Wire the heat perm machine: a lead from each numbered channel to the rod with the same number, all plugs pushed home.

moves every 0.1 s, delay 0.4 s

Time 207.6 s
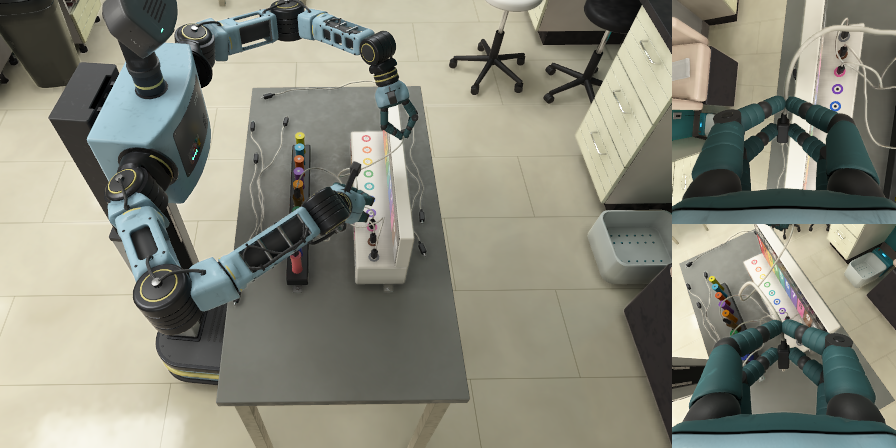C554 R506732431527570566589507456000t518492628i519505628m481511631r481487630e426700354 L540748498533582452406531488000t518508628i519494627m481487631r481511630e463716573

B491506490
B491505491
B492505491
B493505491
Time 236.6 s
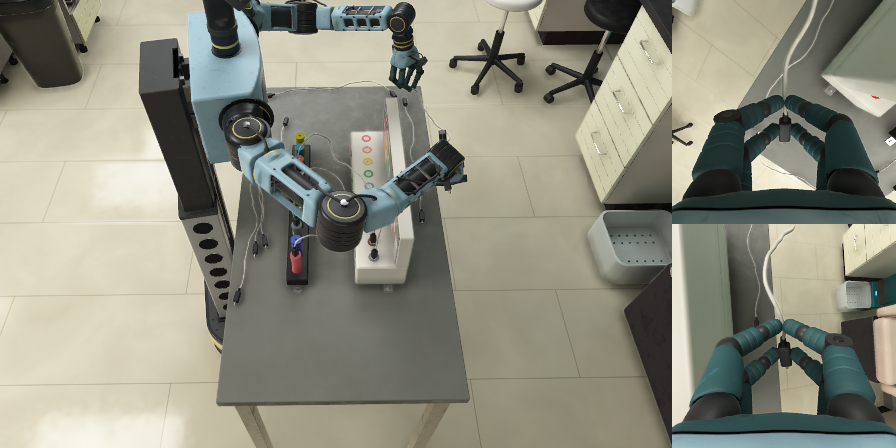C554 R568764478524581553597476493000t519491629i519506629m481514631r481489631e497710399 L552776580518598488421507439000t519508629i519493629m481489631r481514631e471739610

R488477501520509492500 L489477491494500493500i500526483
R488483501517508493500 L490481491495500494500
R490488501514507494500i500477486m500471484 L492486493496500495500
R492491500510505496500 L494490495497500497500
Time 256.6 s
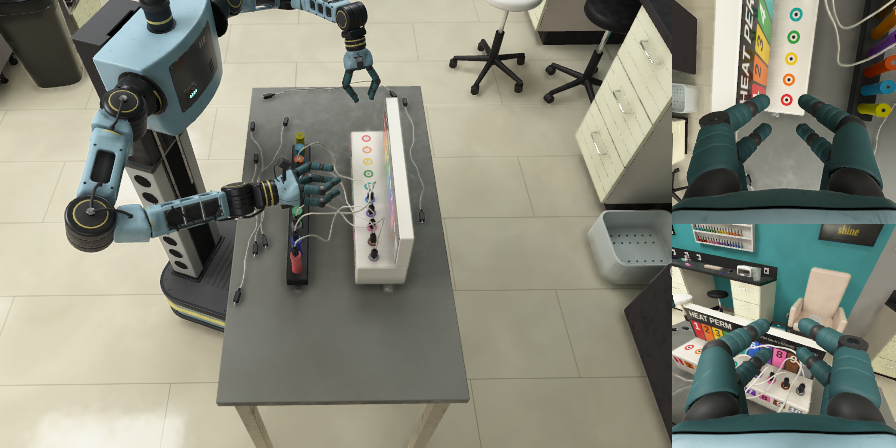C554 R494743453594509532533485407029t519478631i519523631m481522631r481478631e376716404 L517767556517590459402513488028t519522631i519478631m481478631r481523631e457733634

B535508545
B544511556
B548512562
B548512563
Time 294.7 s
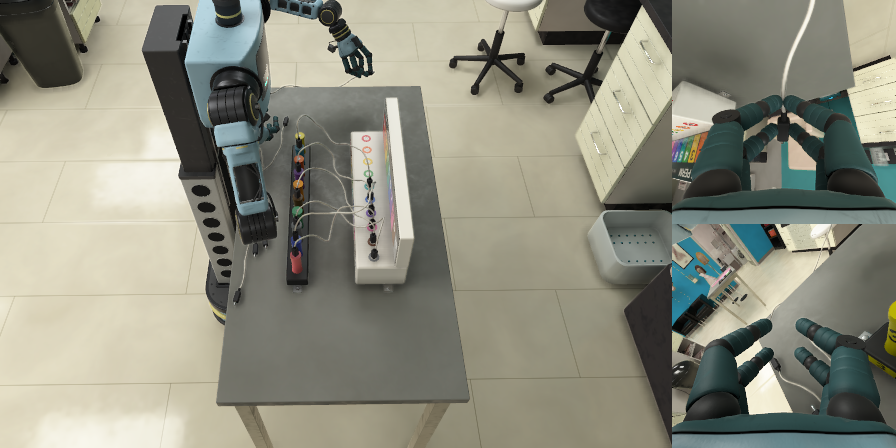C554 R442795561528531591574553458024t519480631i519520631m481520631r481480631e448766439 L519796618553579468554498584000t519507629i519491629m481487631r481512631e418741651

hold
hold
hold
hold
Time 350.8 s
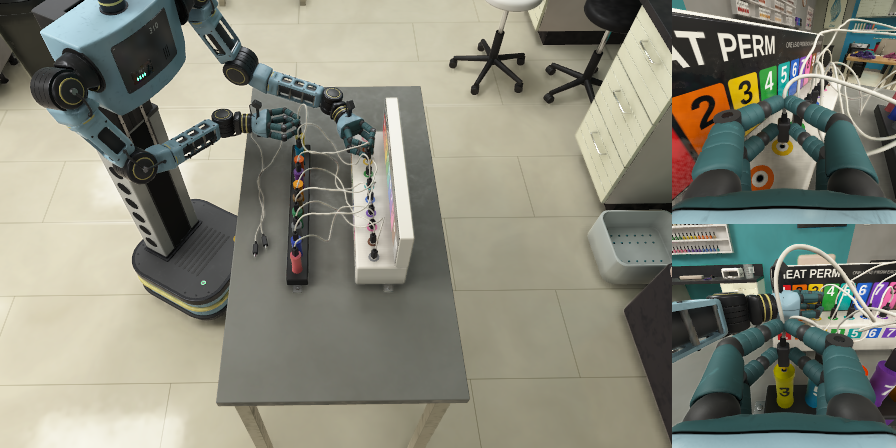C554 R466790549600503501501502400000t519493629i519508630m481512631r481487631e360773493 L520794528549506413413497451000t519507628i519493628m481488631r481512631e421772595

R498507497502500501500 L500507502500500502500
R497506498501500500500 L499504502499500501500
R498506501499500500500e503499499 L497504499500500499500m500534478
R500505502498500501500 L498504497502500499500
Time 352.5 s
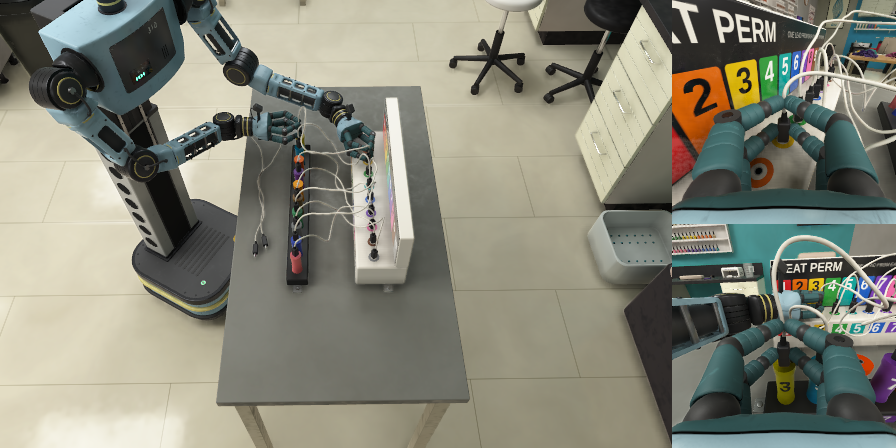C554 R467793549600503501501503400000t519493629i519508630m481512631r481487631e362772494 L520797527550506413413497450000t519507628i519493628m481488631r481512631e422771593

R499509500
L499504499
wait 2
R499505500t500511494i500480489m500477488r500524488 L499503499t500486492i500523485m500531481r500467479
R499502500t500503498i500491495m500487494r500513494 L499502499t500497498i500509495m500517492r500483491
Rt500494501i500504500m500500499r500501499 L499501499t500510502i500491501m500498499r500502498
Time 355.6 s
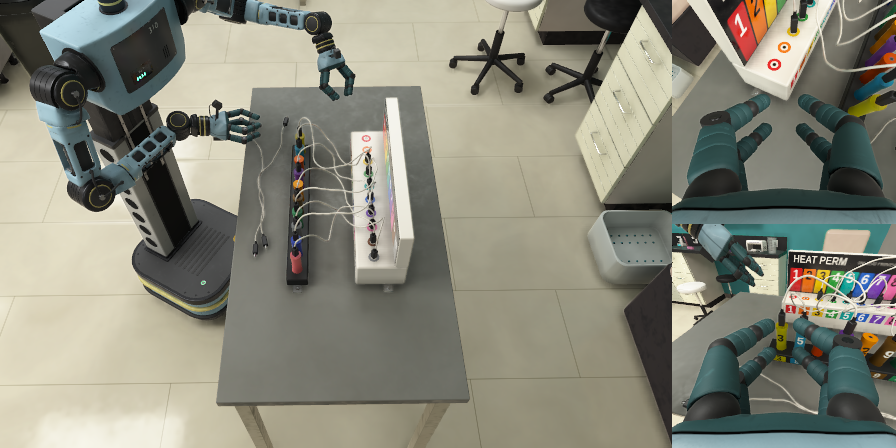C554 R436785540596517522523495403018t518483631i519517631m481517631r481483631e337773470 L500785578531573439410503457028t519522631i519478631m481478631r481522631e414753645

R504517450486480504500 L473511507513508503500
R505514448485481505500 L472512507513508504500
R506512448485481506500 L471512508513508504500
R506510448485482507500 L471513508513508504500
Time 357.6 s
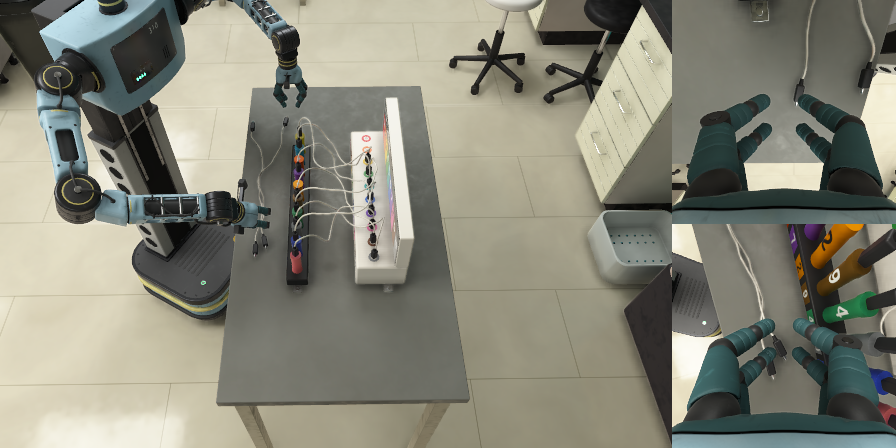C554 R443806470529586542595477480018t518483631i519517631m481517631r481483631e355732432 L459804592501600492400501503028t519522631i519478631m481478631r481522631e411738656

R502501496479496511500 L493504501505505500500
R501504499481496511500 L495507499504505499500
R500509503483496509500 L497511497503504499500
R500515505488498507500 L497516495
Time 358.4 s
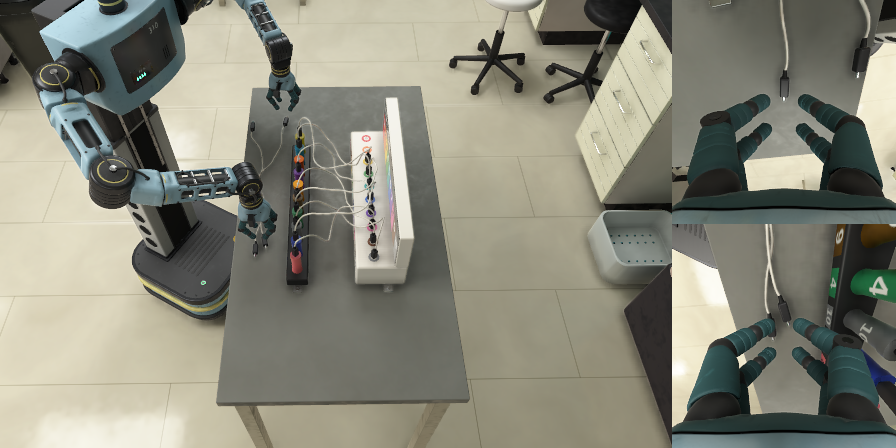C554 R443809464502600500600498496018t518483631i519517631m481517631r481483631e374726439 L454809593501600504401500515028t519522631i519478631m481478631r481522631e416736655

hold
hold
hold
hold
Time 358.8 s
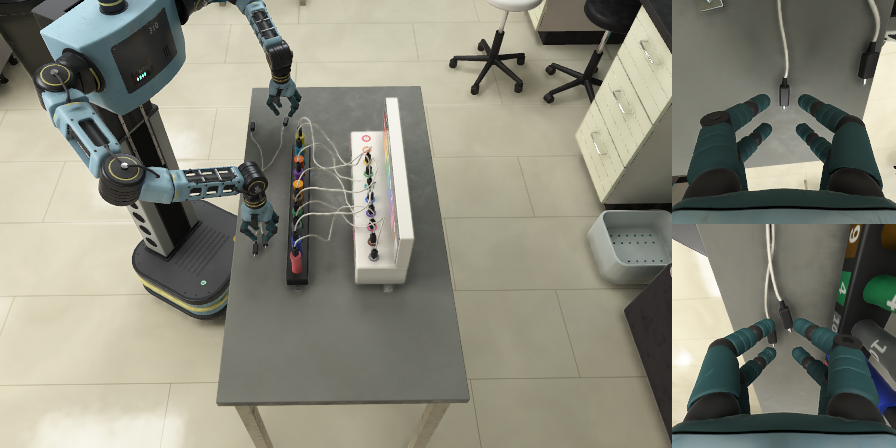C554 R444813466500600496600500496018t518483631i519517631m481517631r481483631e377729442 L453813592500600505401500517028t519522631i519478631m481478631r481522631e417739653

hold
L499500501
hold
hold
L499499500
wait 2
R500507504500495500500 L498506496
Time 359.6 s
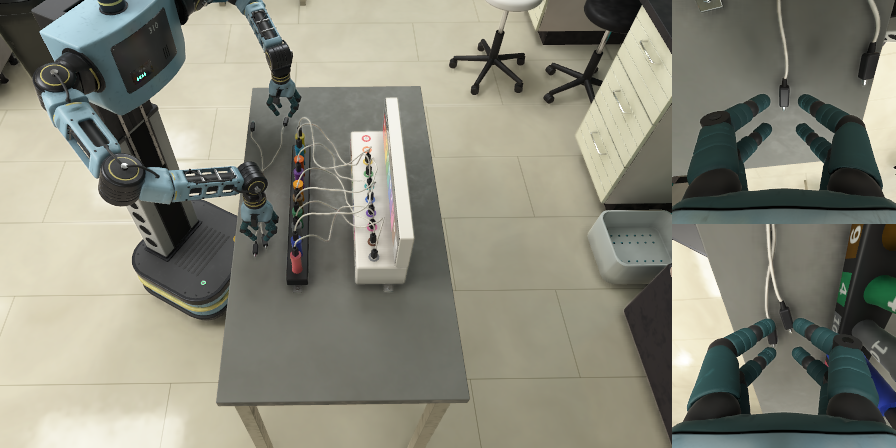C554 R444813466500600496600500496018t518483631i519517631m481517631r481483631e377729442 L453813592500600505401500516028t519522631i519478631m481478631r481522631e416739653

R501514509500491500500 L498514492500501500500
R501523514500489500500 L497523487
R501528517500490500500e510512515 L496528484
R500527514 L496527486500501499500
R499523511 L497522490
R498514506 L498514495
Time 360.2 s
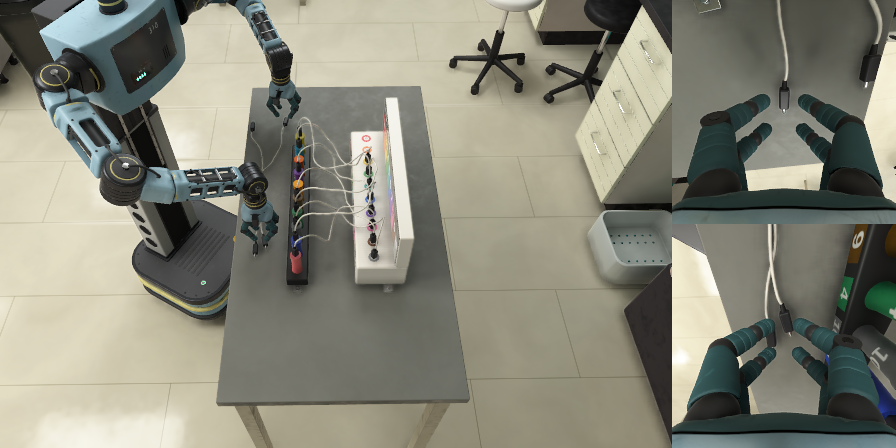C554 R444815467500600496600500500018t518483631i519517631m481517631r481483631e378730443 L453815591500600505401500517028t519522631i519478631m481478631r481522631e416741652

hold
L498502499
hold
hold
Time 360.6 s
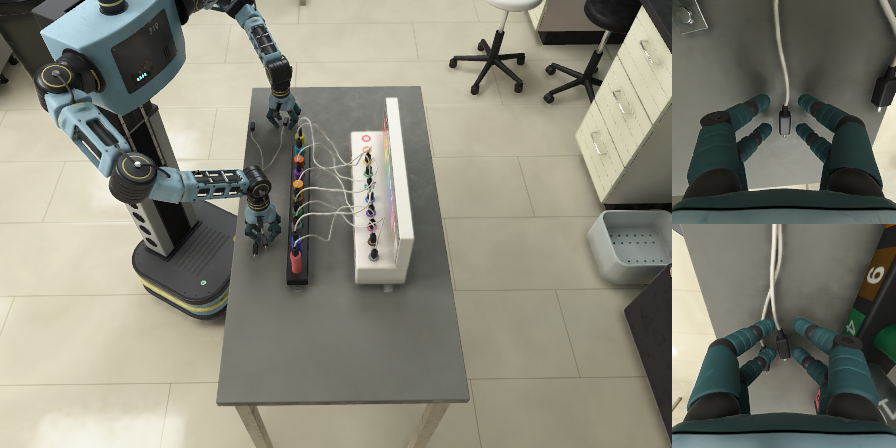C554 R444824472500600496600501509018t518483631i519517631m481517631r481483631e381734448 L453824586501600505402500518028t519522631i519478631m481478631r481522631e416749648

Rt500504500i500495500m500494500r500506500 Lt500495500i500505500m500505500r500495500
hold
R498503500t500505500 L499502500500500500500i500505500m500505500r500495500
Rt500504500i500495500m500500499r500501499 Lt500495500i500505500m500506500r500495500
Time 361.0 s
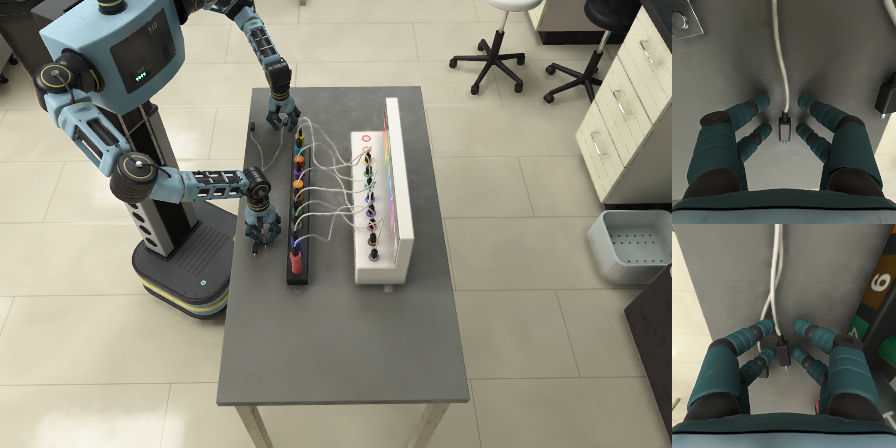C554 R444825472501600496600500509018t518483631i519517631m481517631r481483631e381734449 L452825586501600505402500518027t519522631i519478631m481478631r481522631e415750647

Rt500510496i500485494m500482492r500518492 Lt500495500i500505500m500505500r500495500
Rt500519490i500471483m500468481r500532481 Lt500495500i500505500m500505500r500495500
Rt500522487i500467478m500461475r500538475 Lt500495500i500505500m500505500r500495500
Rt500517491i500475484m500466480r500533480 Lt500496500i500505500m500501500r500500499
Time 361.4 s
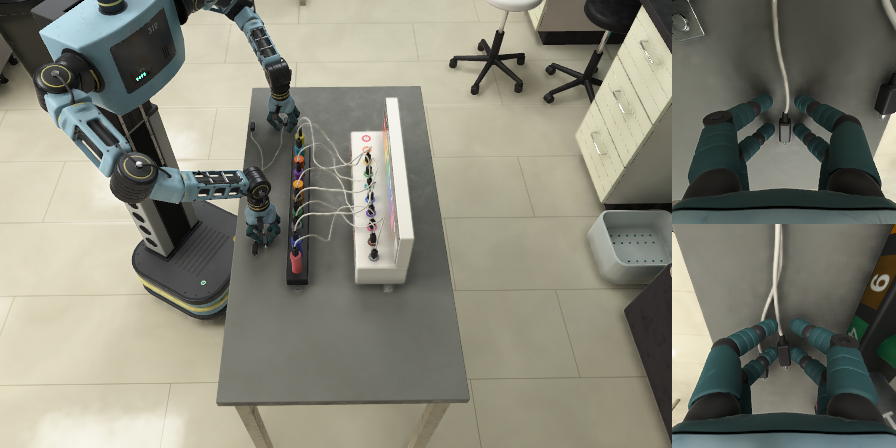C554 R444825472501600496600500509011t518487631i519514631m481514632r481486632e381734449 L452825585501600504402500518020t519518631i519481631m481482631r481518631e415750647

R499501499t500515492i500477486m500468482r500531482 Li500505500r500500499
Lt500491496i500515494m500518493r500482493
R499501499500500500500 Lt500482491i500527485m500531483r500469484
Lt500480489i500529482m500535479r500465480
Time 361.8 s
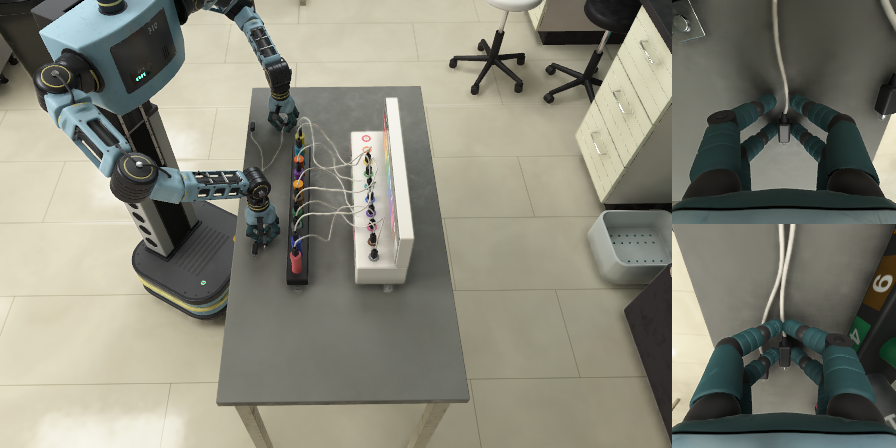C554 R444825472500600496600500509000t519492629i519506629m481513631r481489631e381735449 L453825585501600504402501518011t519513631i519485631m481486632r481515632e415750647

Lt500487493i500520488m500527485r500473486
Lt500490495i500515491m500523488r500478489
Li500515492m500523489
Lt500489495i500516491m500524488r500477489
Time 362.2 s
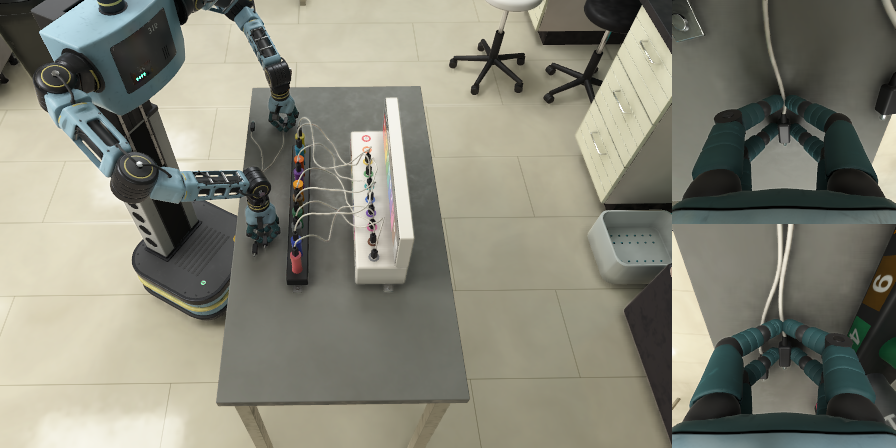C554 R444825472501600496600500509000t519492629i519506629m481513631r481489631e381735449 L452825586501600504402500518000t519508630i519492630m481488632r481513631e415750647

Li500518490m500525487r500476488
Ri500478486 Lt500488494r500475488
Rr500530482
hold
R499499500 L499499500
R497492501 L499493499
R496483502 L499483498i500517491r500476488
R492471505501500500500 L498471495t500489495
R489462507502501499500 L498460493498501501500m500524488
R487461508507504497500t500515492 L498454491495502502500
R489463506512507495500i500480487m500469482e477484476 L499450491491504504500
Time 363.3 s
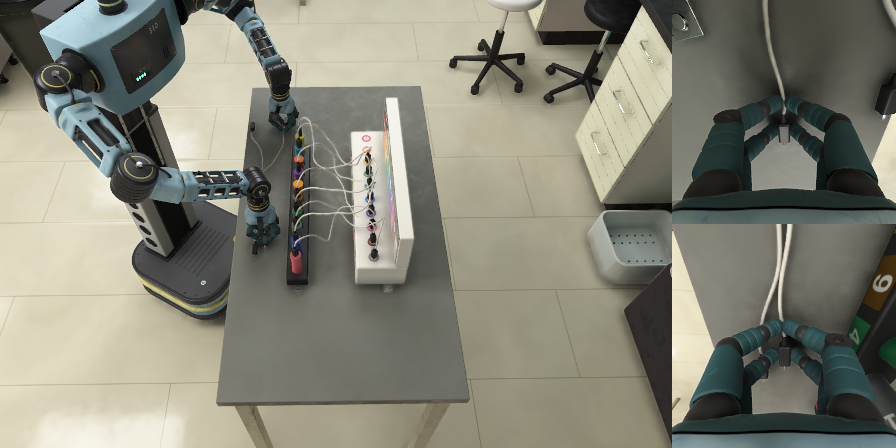C554 R444825472501600496600500509000t519492629i519505628m481513631r481489631e381734448 L452825585501600504402500518000t518508630i519492629m481488631r481513631e415750647

R491468504516509494500t500514493r500530483 L500451491488505505500
R493472503518510493500m500469483r500529483 L500453492486506505500
R495476502517509493500i500480488 L500459493487506505500i500516491r500477489
R496480502516509494500 L500464494489506504500
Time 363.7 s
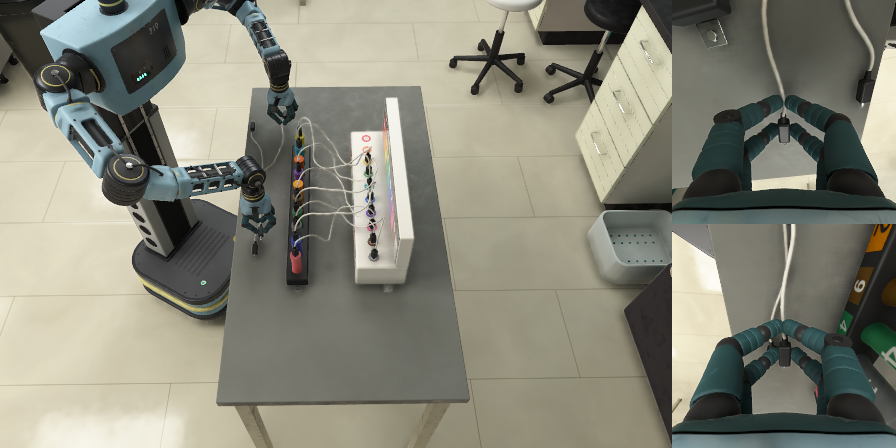C554 R442815474502600498600498508000t519493629i519505628m481513631r481489631e378730443 L452814583500600502402500519000t518508630i519492629m481488631r481513631e417746649

R497484502513507495500t500513493 L500471496491505503500
R498488501510505497500i500481488r500529484 L500478497493504502500
R498493501506503498500m500470483 L500487498
L500493499
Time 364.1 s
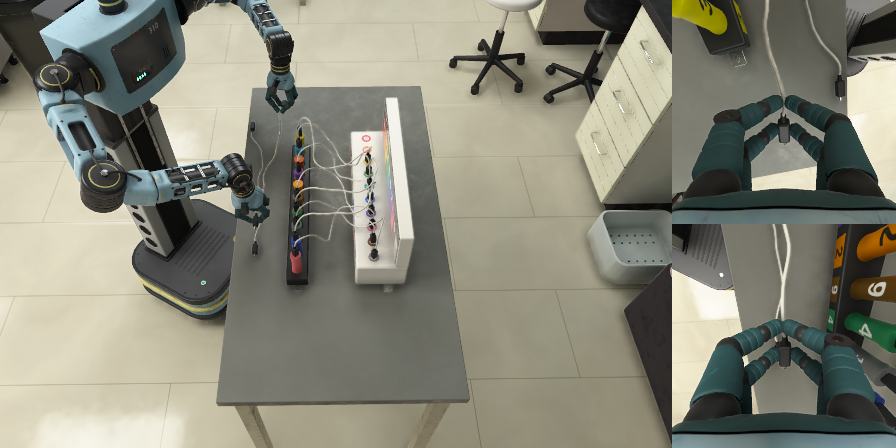C554 R440805476510598516599490497000t519493629i519505628m481513631r481489631e368726435 L453799580495599488403498525000t518508630i519492629m481488631r481513631e418739653

hold
R499499500
hold
R499499500
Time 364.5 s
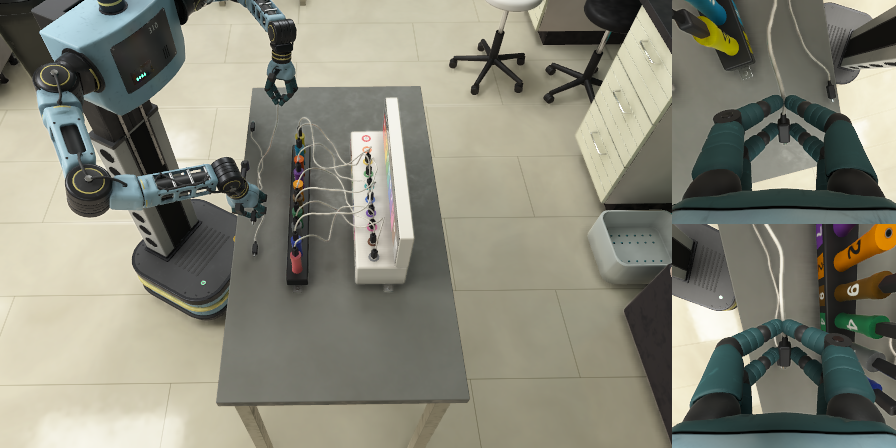C554 R439800477516595527598487488000t519493629i519505628m481513631r481488631e363726433 L453791579491598480405497530000t518508630i519492629m481488631r481513631e416738654

R499498500501501499500m500470484r500528484 L499496500499500500500
R499495501504502498500 L499491499497501500500
R498490502507504497500 L500483498494501500500
R497486503510506496500 L501476497491502500500
R497482504514509494500i500481489 L502469495489502500500
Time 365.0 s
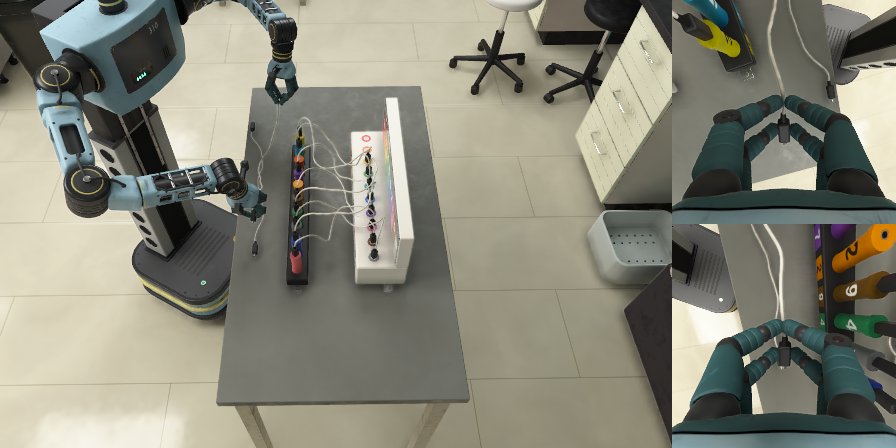C554 R439800477516595527598487488000t519493629i519505628m481513631r481488631e362726432 L453790579491598480405497530000t518508630i519492629m481488631r481513631e416738654

R497479505517511493500 L504463494487501499500
R497477505519512492500 L505460494485500499500
R498475506519513492500t500512494i500482489 L507460494484499498500
R497475507519513492500m500471484 L510462495484498498500
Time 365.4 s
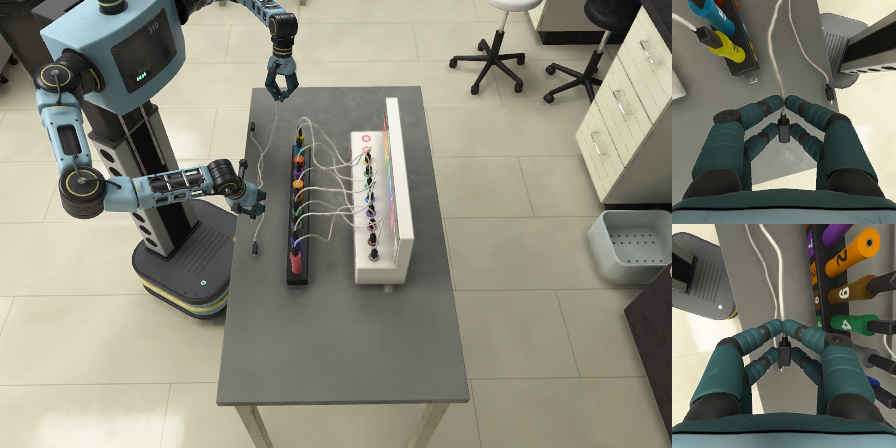C554 R439798478520592533597485483000t519493629i519505628m481513631r481488631e359726431 L453786578490596474405499531000t518508630i519492629m481488631r481513631e414739654

R497476509519514492500 L512465496484496497500
R497477509519514491500 L514468497485495497500
R498479510519515491500r500528485 L516472497485494497500
R498481510519515492500e478500498 L518476498486494497500
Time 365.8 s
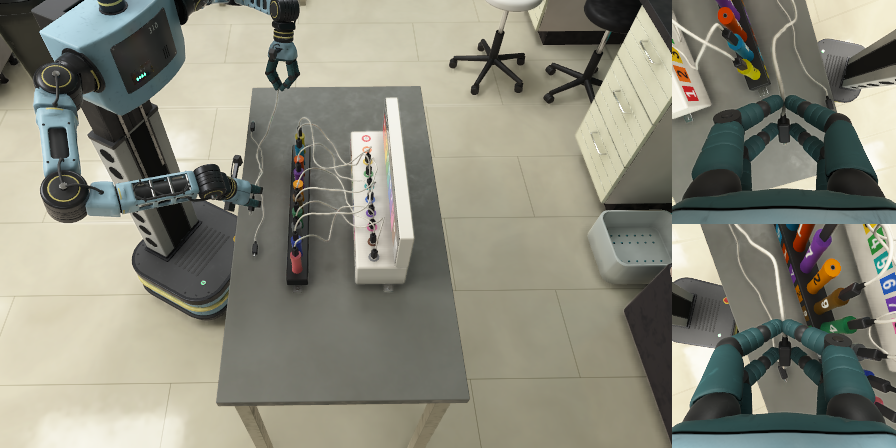C554 R439790480533582547593482467000t519493629i519505628m481513631r481488631e350727429 L455773576491591460405505531000t518508630i519492629m481488631r481513631e411743653

R499482511518516492500 L520480499486493497500e498508495
R500484512518516493500 L523485500487492497500
R500486513517517493500 L524489500487491497500
R500489513517517493500r500527485 L524494501488491497500
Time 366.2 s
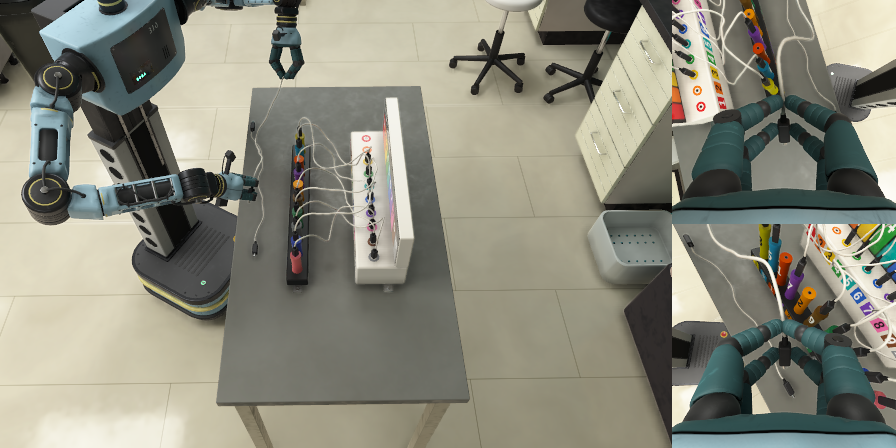C554 R439782483548567556584482449000t519493629i519505628m481513631r481488631e341728428 L460762574496583444404513525000t518508630i519492629m481488631r481513631e409747651

R501491512515516493500m500471485 L523499501490491497500
R501493513515515493500e492514505 L523502500491491498500i500516492
R501495515515515494500e484535514 L525506499491491498500
R500496517515516494500i500483490e474556526 L526509499491490498500
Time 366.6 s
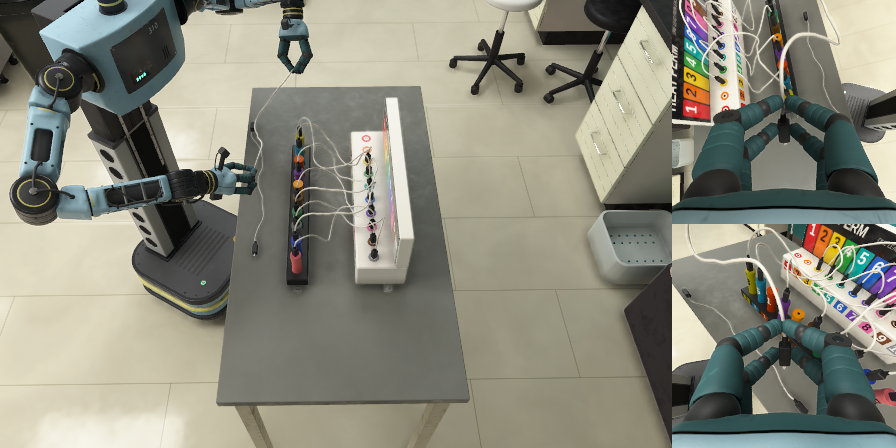C554 R439776486564551557572488431000t519493629i519505628m481513631r481488631e336727427 L468756573504573432403518514000t518508630i519492629m481488631r481513631e409749650

R500498514515518494500m500472485e467568540 L527514499491489497500m500523489
R501500511515520493500 L527517499492488497500
R501504508516521493500 L528521498492487497500
R501508507515521493500 L528525497493487497500t500490495
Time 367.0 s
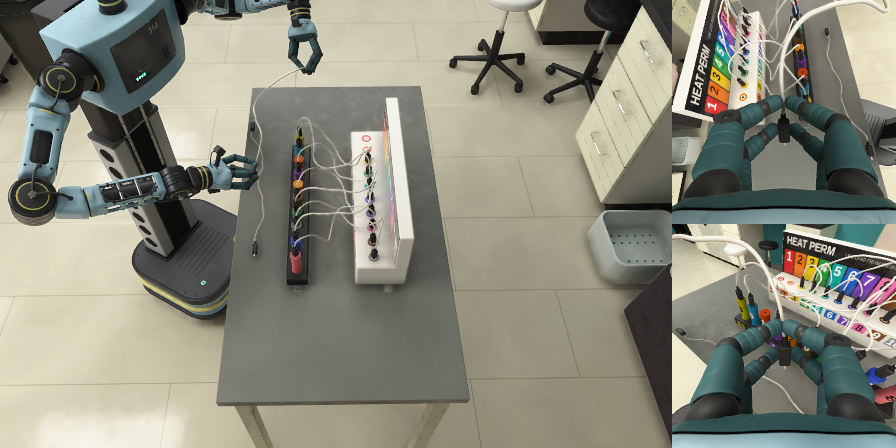C554 R440774491577536552558496418000t519493629i519505628m481513632r481488631e332732429 L476756573512565425402521502000t518508630i519492629m481488631r481513631e408753647

R500511506515521494500 L528529496493486497500
R500513507514521494500 L527531495493486497500r500478489
R500515507514521494500 L525534493494486497500
R502517507513521494500 L524535490494486497500
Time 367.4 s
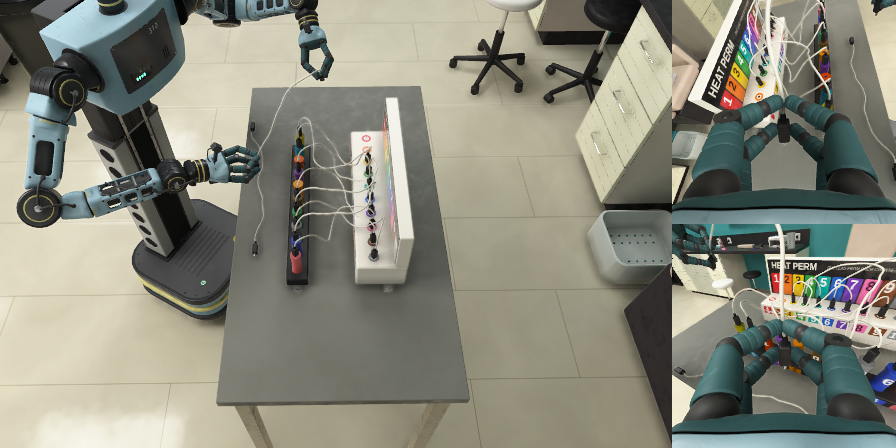C554 R441773496588522542541508409000t519493629i519505628m481513632r481488631e322754443 L486761573524557421404523488000t518508630i519492629m481487632r481512631e407757644

R507519506509519495500 L526537481491488498500t500489495r500477489
R514520505503516495500 L528537471487490498500m500524488
R522518505495511497500 L530535461482494499500
R529515505489506498500 L530530454479496499500
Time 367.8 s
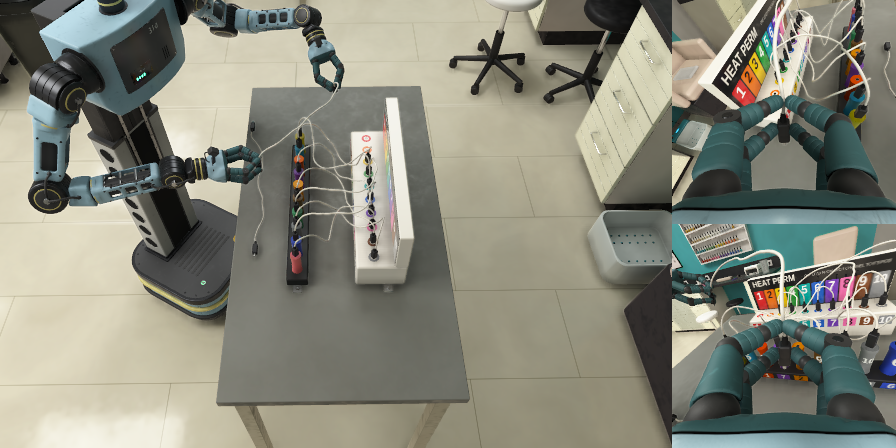C554 R442776497597510523520521404000t519493629i519505628m481513632r481488631e314769470 L496771571537550421407524472000t518508630i519492629m481487632r481512631e405762638

R534511505485502499500 L529523451477498499500m500523488
R537508505484500499500 L527517452477499499500
R536505504485500500500 L523510458479499499500r500478489
R533502503487500500500 L519505465482500499500m500523489
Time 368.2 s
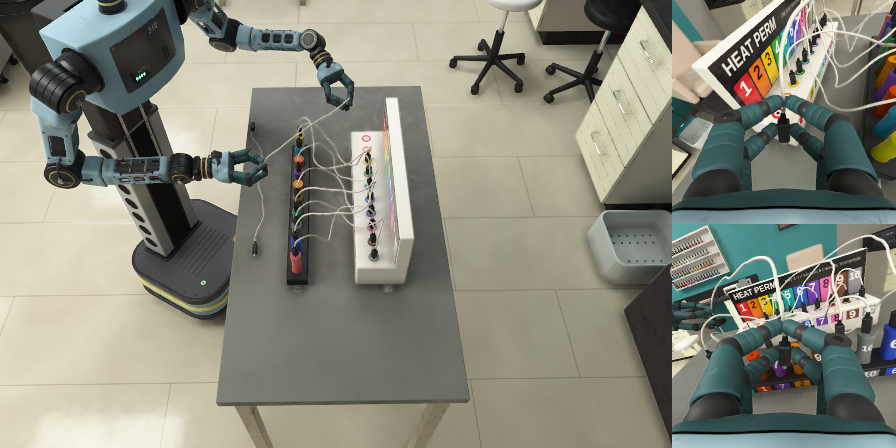C554 R446782499600503504503526403000t519493629i519505628m481513632r481488631e315774493 L505783563547538420412521458000t518508630i519492629m481487632r481512631e406768628

R526501503490500500500 L513502473486500499500
R519500502493500500500 L509501481490500500500
R510500501 L504500488494499500500i500515492
R504500500 L501500494t500490495
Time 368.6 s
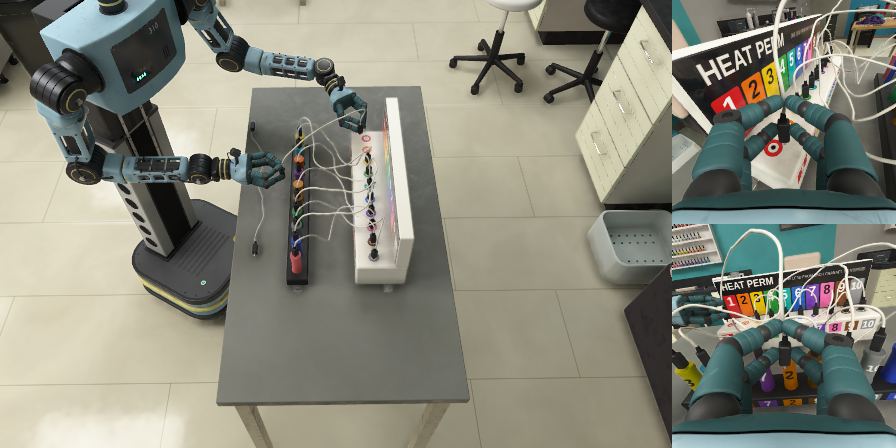C554 R458786500600502502502509400000t519493629i519505628m481513632r481488631e327777497 L515790548548516414412510453000t518508630i519492629m481487632r481512631e414773610

R500501500
L499500500
L499500500t500489495
Li500516492r500477489
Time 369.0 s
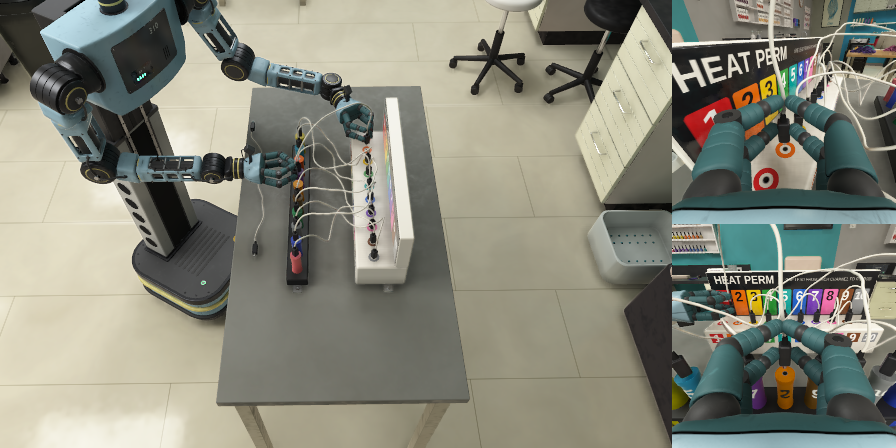C554 R466786501600503501501500400000t519493629i519505628m481513632r481488631e335777499 L519791541548504413412504452000t518508630i519492629m481487632r481512631e418773601

Lm500524488
hold
Lm500523488
Li500515492
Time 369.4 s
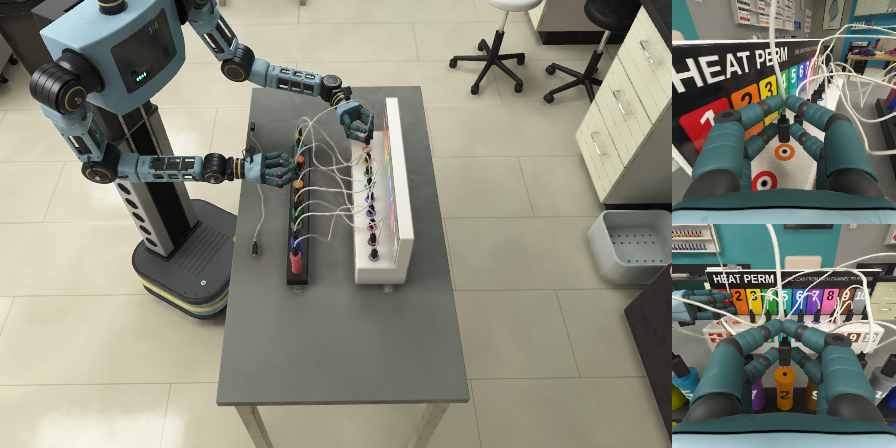C554 R466787501600503501501499400000t519493629i519505628m481513632r481488631e335777499 L519791540549503413413503451000t518508630i519492629m481487632r481512631e419773600

Lr500478489
hold
R499501499500500499500 L499500499501500500500m500523489
R499503499500500498500 L499502499503501501500
R499506499500500497500 L500505498
R499507500 L500507498503501501500
R499509500 L499508499502500501500
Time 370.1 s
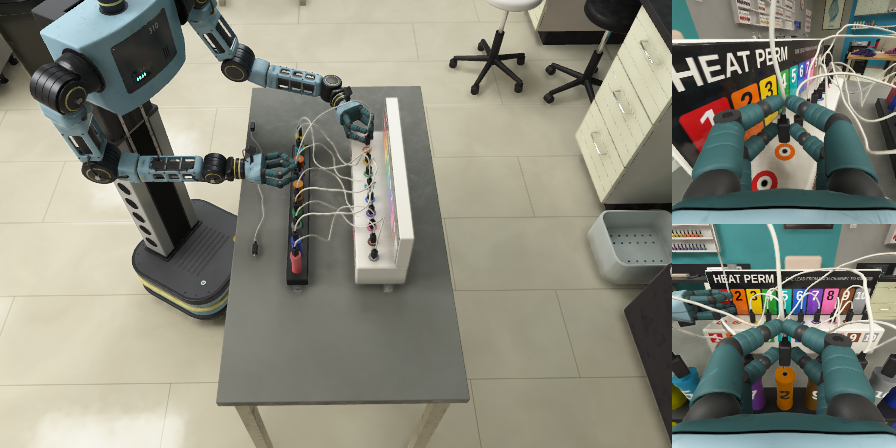C554 R466787501600503501501499400000t519493629i519505628m481513632r481488631e335777499 L519791540549504413413503451000t518508630i519492629m481487632r481512631e419773600

R499508500 L499507500
R498509500 L499508500
R498510500 L499509500
R499511500 L499510499
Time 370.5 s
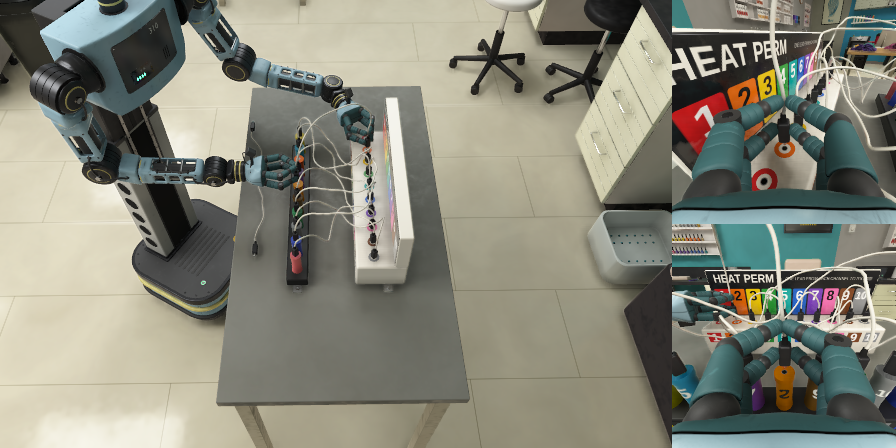C554 R467789501600500501501499400000t519493629i519505628m481513632r481488631e335777498 L520793540548507412412504452000t518508630i519492629m481487632r481512631e419772600

R501511500500500501500 L499510498501500501500
R500510499t500511495r500526486 L500509499
R497508498502500501500 L500507501500500502500
R496505499501500500500 L499505502499500501500
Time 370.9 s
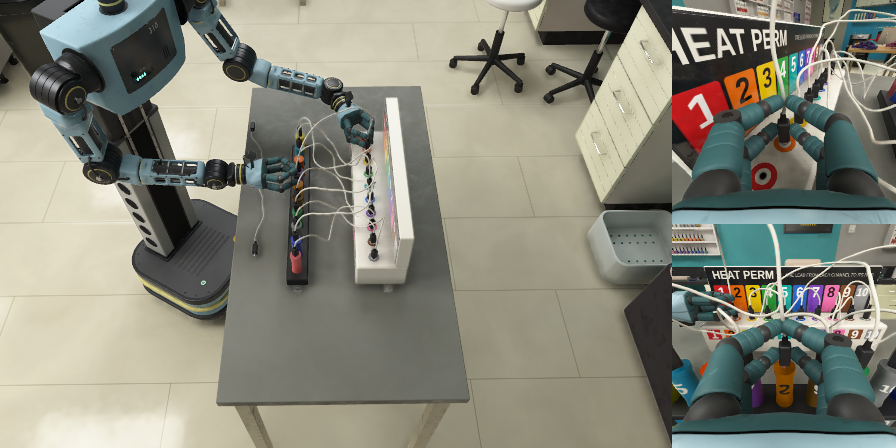C554 R467792501600500501501499400000t519493629i519505628m481513632r481488631e336777498 L520796540548507413412504452000t518508630i519492629m481487632r481512631e420772600

R498505501499500501500 L497505499500500499500
R500505502 L498505497502500499500
R502505500501500504500i500484491m500473486 L500504496502500502500
L501504497
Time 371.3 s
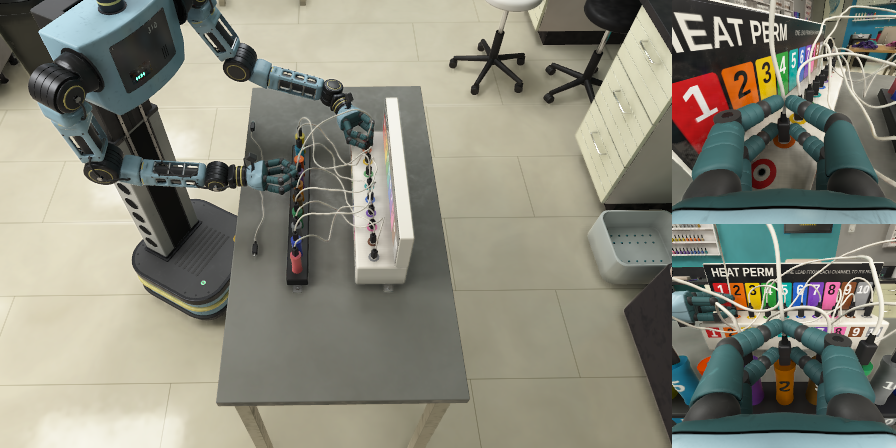C554 R467793501600499501501500400000t519493629i519505628m481513632r481488631e337777498 L520797540548508413412503452000t518508630i519492629m481487632r481513631e421772599

R499505499501499502500r500525487 L500505499
L499505500500500501500
Rt500510495i500485491m500473486r500524487
R498505500
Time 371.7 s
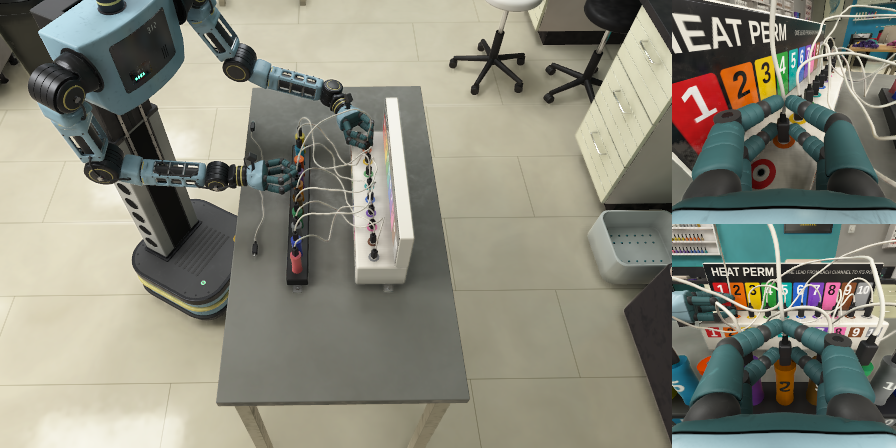C554 R467793501600500501501500400000t519493629i519505628m481514632r481489631e337777498 L520797540548508413412503452000t518508630i519492629m481487632r481512631e421772599

Ri500485492m500474487
hold
hold
hold
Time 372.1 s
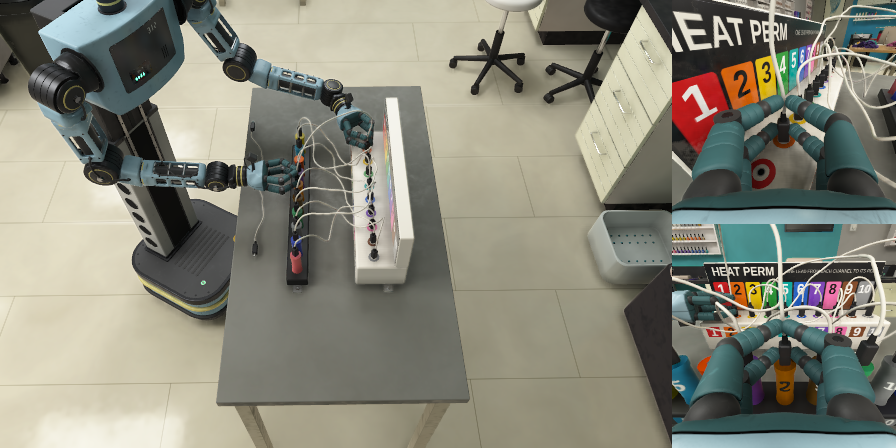C554 R467793501600500502502500400000t519493629i519505628m481513632r481489631e337777497 L520797540548508413413503452000t518508630i519492629m481487632r481512631e421772599

Rr500524488
Ri500486492
L499506500
Rt500510496 L499508500
Rr500523488
Rm500475488 L499509500
Rt500509496i500486493
Ri500487493m500476489r500522489
